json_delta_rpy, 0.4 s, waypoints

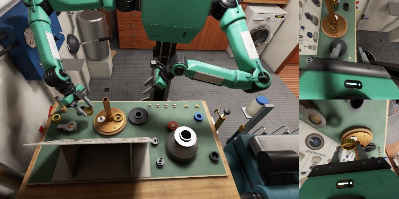R 514 -382 1018, 15 51 -85, -96 27 -1, 48. L 403 -105 1096, 0 -65 -76, -100 -1 1, 55. Base. Camera 980 -78 1685, -65 0 -76, -7 100 6

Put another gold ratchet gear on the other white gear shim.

{"right": {"position": {"x": -2.8, "y": 56.9, "z": -12.1}, "rotation": {"roll": 0.3, "pitch": 0.4, "yaw": 1.8}, "grip": 0.36}, "left": {"position": {"x": 0.6, "y": -0.6, "z": -0.7}, "rotation": {"roll": 0.1, "pitch": 0.0, "yaw": 0.0}}, "base": {"forward": 0.0, "left": 0.7, "turn_left": 0.0}}
